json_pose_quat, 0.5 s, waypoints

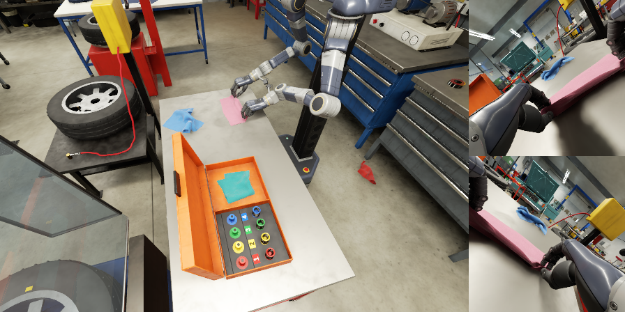R 421 -105 29, 42 2 -91, 90 5 42, 1, tips 16 43 122, 24 59 125, 5 58 124, -10 43 56, -22 42 51. L 422 100 29, 42 -2 -91, -90 4 -42, 0, tips 17 -44 122, 24 -57 124, 5 -53 123, -10 -43 56, -22 -42 51. Base. Camera 720 992 817, -16 -61 -77, -97 26 -1
{"right": {"position": [0.421, -0.105, 0.029], "rotation": [0.151, 0.672, 0.708, 0.155], "gripper": 0.001, "thumb": [0.016, 0.043, 0.122], "index": [0.024, 0.059, 0.125], "middle": [0.005, 0.058, 0.124], "ring": [-0.010, 0.043, 0.056], "little": [-0.022, 0.042, 0.051]}, "left": {"position": [0.422, 0.100, 0.029], "rotation": [0.149, -0.673, 0.707, -0.158], "gripper": 0.000, "thumb": [0.017, -0.044, 0.122], "index": [0.024, -0.057, 0.124], "middle": [0.005, -0.053, 0.123], "ring": [-0.010, -0.043, 0.056], "little": [-0.022, -0.042, 0.051]}, "base": [0.000, 0.000, 0.000]}

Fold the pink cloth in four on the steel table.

{"right": {"position": [0.418, -0.105, 0.028], "gripper": 0.000, "thumb": [0.016, 0.049, 0.119], "index": [0.022, 0.053, 0.123], "middle": [0.006, 0.053, 0.122], "ring": [-0.010, 0.042, 0.058], "little": [-0.022, 0.041, 0.053]}, "left": {"position": [0.419, 0.100, 0.027], "rotation": [0.148, -0.673, 0.707, -0.157], "thumb": [0.017, -0.048, 0.120], "index": [0.023, -0.053, 0.123], "middle": [0.006, -0.053, 0.123], "ring": [-0.010, -0.042, 0.059], "little": [-0.021, -0.041, 0.053]}}
